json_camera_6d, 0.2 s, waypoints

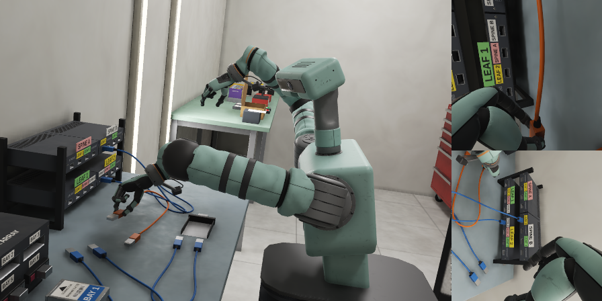R -49 -153 1637, -32 71 63, -89 1 -46, 27, tips 13 12 105, 13 66 106, 5 37 62. L -280 159 1328, -35 81 -48, 91 19 -36, 7, tips 13 -23 104, 13 -49 105, 5 -37 58. Base. Camera 561, 11 -97 -23
{"right": {"position": [-0.049, -0.153, 1.637], "rotation": [0.329, 0.707, -0.627, -0.889, 0.007, -0.459], "gripper": 0.027, "thumb": [0.013, 0.012, 0.105], "index": [0.013, 0.066, 0.106], "middle": [0.005, 0.037, 0.062]}, "left": {"position": [-0.280, 0.159, 1.328], "rotation": [0.199, 0.560, 0.804, 0.915, 0.188, -0.357], "gripper": 0.007, "thumb": [0.013, -0.023, 0.104], "index": [0.013, -0.049, 0.105], "middle": [0.005, -0.037, 0.058]}, "base": [0.000, 0.000, 0.000]}

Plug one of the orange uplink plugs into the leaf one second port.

{"right": {"position": [-0.050, -0.153, 1.636], "rotation": [0.332, 0.708, -0.623, -0.885, 0.005, -0.466], "gripper": 0.026, "thumb": [0.013, 0.012, 0.105], "index": [0.013, 0.066, 0.106], "middle": [0.005, 0.037, 0.061]}, "left": {"position": [-0.276, 0.116, 1.317], "rotation": [0.324, 0.592, 0.738, 0.816, 0.219, -0.535], "gripper": 0.000, "thumb": [0.015, -0.040, 0.099], "index": [0.016, -0.033, 0.099], "middle": [0.005, -0.037, 0.057]}, "base": [0.000, 0.000, 0.000]}
